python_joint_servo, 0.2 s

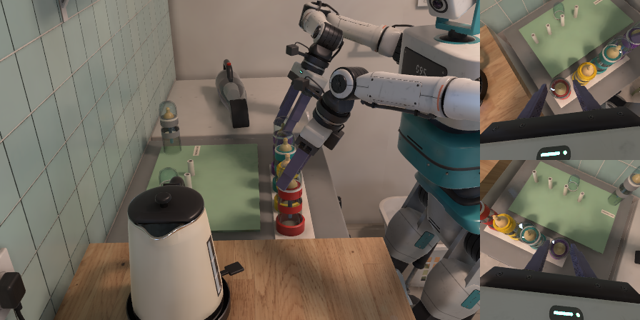R joints 106 43 -91 126 -102 85 77, 458 -127 150, 47 6 -88, 13 -99 0, 53. L joints 121 48 -113 113 -83 58 27, 506 137 150, 37 -28 -88, -61 -79 0, 67. Torso joints 326. Base. Camera 738 1024 679, -12 -87 -47, -99 16 -4
right.servo_j([1.847, 0.747, -1.582, 2.195, -1.780, 1.480, 1.337])
right.gripper.move(0.053)
left.servo_j([2.116, 0.835, -1.976, 1.974, -1.449, 1.006, 0.466])
left.gripper.move(0.067)
torso.move(0.326)
base.move(0.000, 0.000, 0.000)

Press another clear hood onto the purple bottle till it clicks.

right.gripper.move(0.067)
left.servo_j([2.115, 0.836, -1.977, 1.975, -1.451, 1.005, 0.468])
